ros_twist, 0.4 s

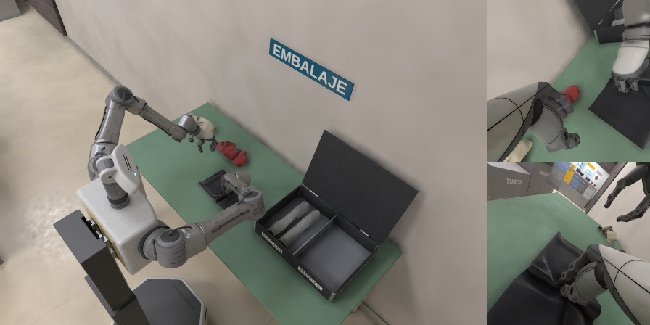R 636 97 17, 0 1 -100, 11 99 1, 0, tips 17 40 134, 29 52 135, 7 58 135, -11 51 132. L 673 303 164, -7 4 -100, -90 43 8, 42, tips 14 -22 134, 25 -80 136, 6 -80 135, -11 -80 131. Base. Camera -154 -811 1603, 47 47 -75, 72 -69 2

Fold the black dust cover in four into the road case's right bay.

right_twist: {linear: {x: -0.001, y: 0.000, z: 0.066}, angular: {x: 0.00, y: -0.01, z: 0.01}}
right_gripper: {position: 0.000}
right_thumb: {thumb_x: 0.003, thumb_y: 0.000, thumb_z: 0.001}
right_index: {index_x: 0.000, index_y: 0.000, index_z: 0.000}
right_middle: {middle_x: 0.000, middle_y: -0.002, middle_z: 0.000}
right_ring: {ring_x: 0.000, ring_y: 0.000, ring_z: 0.000}
left_twist: {linear: {x: 0.001, y: 0.000, z: -0.001}, angular: {x: 0.00, y: 0.00, z: 0.00}}
left_gripper: {position: 0.042}
left_thumb: {thumb_x: 0.000, thumb_y: 0.000, thumb_z: 0.000}
left_index: {index_x: 0.000, index_y: 0.000, index_z: 0.000}
left_middle: {middle_x: 0.000, middle_y: 0.000, middle_z: 0.000}
left_ring: {ring_x: 0.000, ring_y: 0.000, ring_z: 0.000}
cmd_vel: {linear: {x: 0.000, y: 0.000}, angular: {z: 0.000}}
